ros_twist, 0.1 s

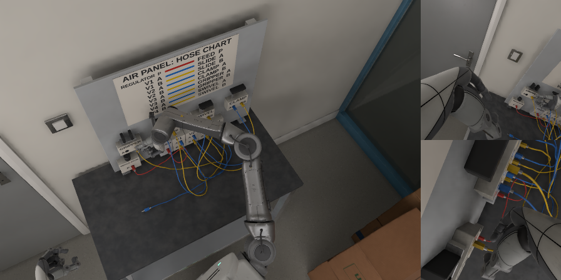R 736 -152 232, 44 70 -56, -15 -55 -82, 13, tips 16 30 122, 18 71 124, 7 47 80, -11 43 71. L 463 278 448, 15 -80 -59, -97 -24 8, 13, tips 16 -30 122, 18 -72 123, 7 -47 80, -11 -43 71. Base. Camera 10 137 1598, 36 -35 -87, -66 -75 2

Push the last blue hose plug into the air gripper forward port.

right_twist: {linear: {x: -0.117, y: 0.044, z: 0.054}, angular: {x: -0.28, y: -0.17, z: 0.46}}
right_gripper: {position: 0.013}
right_thumb: {thumb_x: 0.000, thumb_y: 0.000, thumb_z: 0.000}
right_index: {index_x: 0.000, index_y: 0.000, index_z: 0.000}
right_middle: {middle_x: 0.000, middle_y: 0.000, middle_z: 0.000}
right_ring: {ring_x: 0.000, ring_y: 0.000, ring_z: 0.000}
left_twist: {linear: {x: 0.000, y: 0.000, z: 0.000}, angular: {x: 0.00, y: 0.00, z: 0.00}}
left_gripper: {position: 0.013}
left_thumb: {thumb_x: 0.000, thumb_y: 0.000, thumb_z: 0.000}
left_index: {index_x: 0.000, index_y: 0.000, index_z: 0.000}
left_middle: {middle_x: 0.000, middle_y: 0.000, middle_z: 0.000}
left_ring: {ring_x: 0.000, ring_y: 0.000, ring_z: 0.000}
cmd_vel: {linear: {x: 0.000, y: 0.000}, angular: {z: 0.00}}
